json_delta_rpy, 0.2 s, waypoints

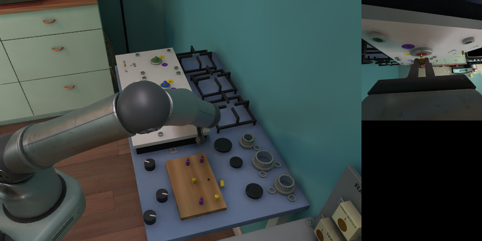R 535 -168 94, 43 70 -58, -85 53 0, 15. Base. Camera -192 -582 854, 63 35 -69, 48 -88 0

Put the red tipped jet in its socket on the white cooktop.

{"arm": {"position": {"x": 0.0, "y": 0.0, "z": -5.0}, "grip": 0.00}}
